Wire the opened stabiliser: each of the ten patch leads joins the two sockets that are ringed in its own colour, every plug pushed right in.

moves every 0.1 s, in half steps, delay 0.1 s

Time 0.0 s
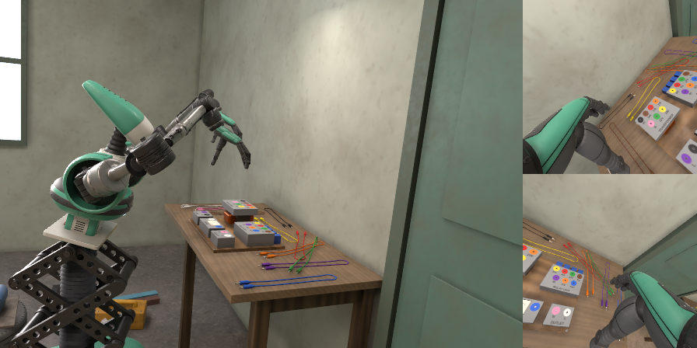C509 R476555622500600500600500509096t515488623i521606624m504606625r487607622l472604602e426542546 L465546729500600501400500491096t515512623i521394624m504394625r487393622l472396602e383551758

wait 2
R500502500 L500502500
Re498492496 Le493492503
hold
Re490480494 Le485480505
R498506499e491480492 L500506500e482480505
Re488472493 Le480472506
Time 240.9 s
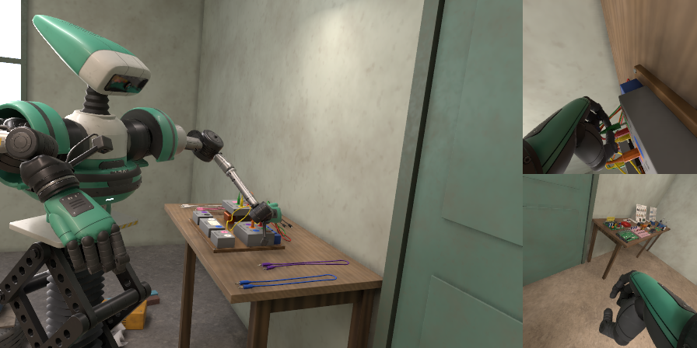C509 R443570408519596523576500435010t517529606i518565608m507544574r490540566l479539559e330524419 L513613657463535586409503459000t517464606i519444607m506455562r490457556l478458551e453544643

L498508499
L498514499
L497520498
L497520498
L497522498
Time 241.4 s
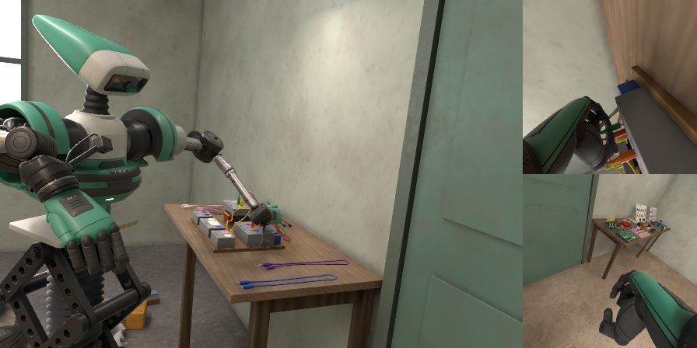C509 R443570408519596523576500435010t517529606i518565608m507544574r490540566l479539559e330524419 L513615657463535586409503459000t517464606i519444607m506455562r490457556l478458551e453545643

L497524498
L497526498
L495530497
L495536497
L497538498
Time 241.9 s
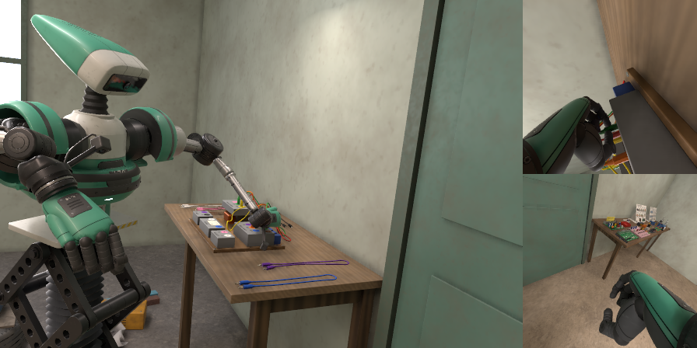C509 R443570407519595523576500435010t517529606i518565608m507544574r490540566l479539559e330524419 L513618656463535586409505459000t514463605i518443608m506455562r490457556l478458551e453547642

L497534498
hold
L497514498
L498506499
L498506499
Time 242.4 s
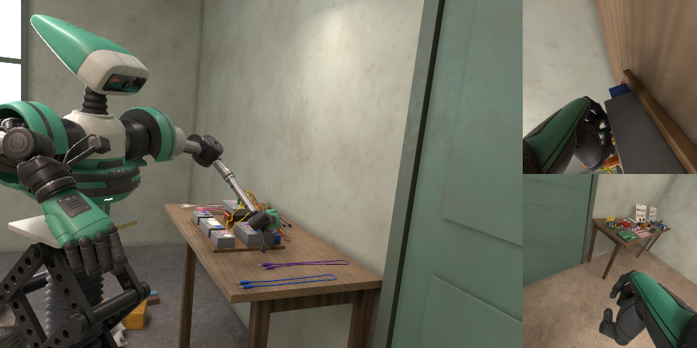C509 R443570407519595523576500435010t517529606i518565608m507544574r490540566l479539559e330524419 L512619657463536586409505459000t512462604i518443608m506455562r490457556l478458551e454548642

hold
hold
L500500500500500500500
hold
hold
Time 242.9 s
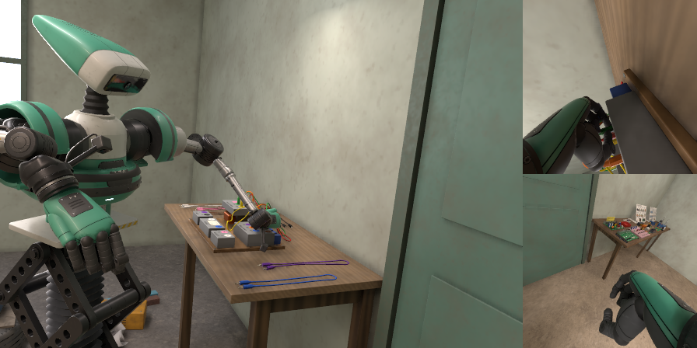C509 R443570408519596523576500435010t517529606i518565608m507544574r490540566l479539559e330524419 L513619657463536586409504459000t514463605i519444608m506455562r490457556l478458551e453548642

L500502500
L500500500500500500500
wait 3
Lt506479486i505522484r500499500
Lt503489494i502512493
Lt500501500i500501500r500501500
Li499500500r500501500
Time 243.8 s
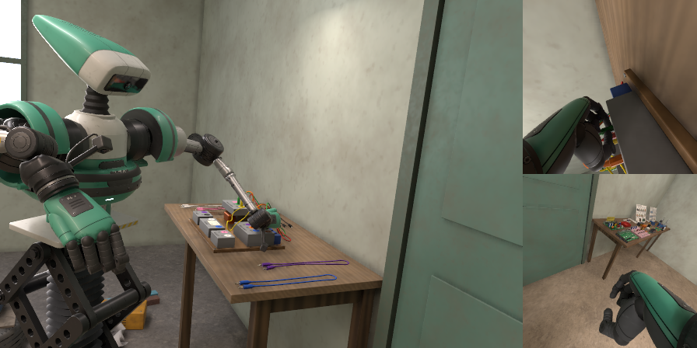C509 R443570408519596523576500435010t517529606i518565608m507544574r490540566l479539559e330524419 L513619657463536586409505459000t514463605i520443608m506455562r490457556l478458551e453547642

Lt500501500i497499499
Lt500502500i499499499
Lt500504501i499498499
Lt502508500i499493499m500501505r500501502l500501501
Lt503506501i498493499m500501506r500501506l501502505
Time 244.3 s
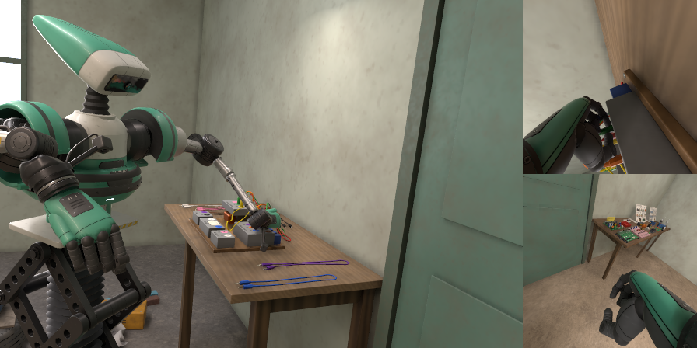C509 R443570408519596523576500435010t517529606i518565608m507544574r490540566l479539559e330524419 L513619657463536586409504459004t514466605i519440608m506455562r490458556l478458551e453547642

Lt503502501i499496500m500500506r500500505l500501503
Lm500500506r500501503l501502505
L502494494501500503500t501499500m500500505r500500502l501501504
L505488482i500501500m500501504r500500502
L509468470499500502500r500500502l500500502
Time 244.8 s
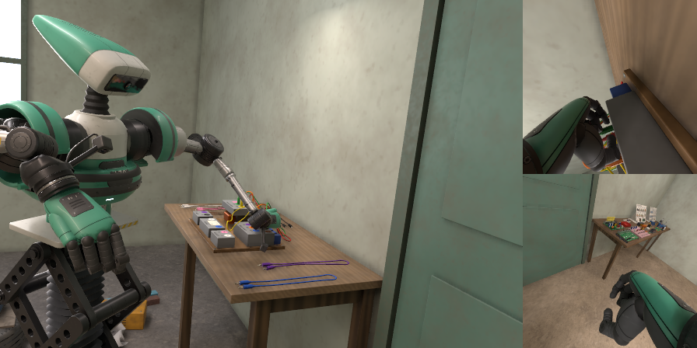C509 R443570408519596523576500435010t517529606i518565608m507544574r490540566l479539559e330524419 L513619656463536586409504459011t517471607i517434608m506456572r490459562l479461557e453547642

L513442461496502500500r500500502l500500502
L511426453487504499500m500500501r500500502
L505428439475508498500r500500502
L501436423459514498500
L502440404447518497500r500501501
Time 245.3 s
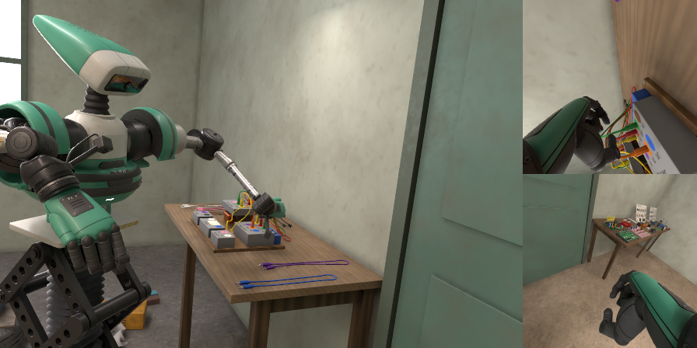C509 R443570408519596523576500435010t517529606i518565608m507544574r490540566l479539559e330524419 L515605645466544583407500462010t517471606i518435608m507457574r490459565l479461560e453540643

L503440391439520495500
L503440386437520495500
L503440386435520494500
L503442386435520494500
L502444388434522496500
